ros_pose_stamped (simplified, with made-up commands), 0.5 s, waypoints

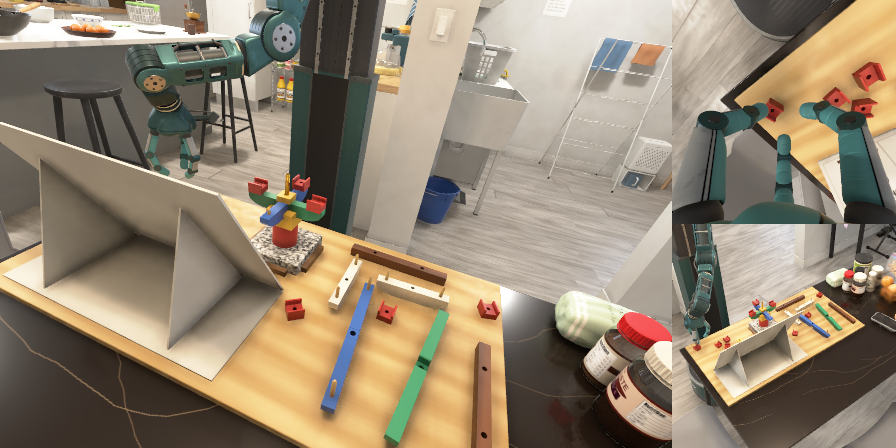R 289 -242 81, 1 1 -100, 94 35 1, 44, tips 0 -30 153, 26 15 153, -26 15 152. Base. Camera 888 321 444, -82 -21 -54, -32 94 12
pose: {position: {x: 0.2893, y: -0.2415, z: 0.0810}, orientation: {x: 0.569, y: 0.822, z: 0.004, w: 0.001}}
gripper: {position: 0.0436}
thumb: {thumb_x: 0.0000, thumb_y: -0.0302, thumb_z: 0.1525}
index: {index_x: 0.0261, index_y: 0.0150, index_z: 0.1527}
middle: {middle_x: -0.0260, middle_y: 0.0150, middle_z: 0.1522}
base: {forward: 0.0000, left: 0.0000, turn_left: 0.000}

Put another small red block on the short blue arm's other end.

pose: {position: {x: 0.2873, y: -0.2652, z: 0.0702}, orientation: {x: 0.602, y: 0.799, z: 0.001, w: 0.000}}
gripper: {position: 0.0439}
thumb: {thumb_x: 0.0000, thumb_y: -0.0304, thumb_z: 0.1530}
index: {index_x: 0.0265, index_y: 0.0150, index_z: 0.1528}
middle: {middle_x: -0.0258, middle_y: 0.0151, middle_z: 0.1530}
